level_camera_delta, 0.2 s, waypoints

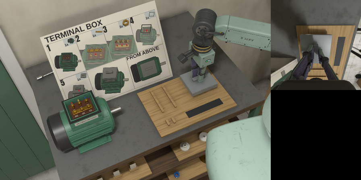R 156 927 783, 0 100 0, 39 0 -92, 13. Base. Camera 1855, -6 78 62, 100 8 0

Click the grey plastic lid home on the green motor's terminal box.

R500493500500500500487 B500500500
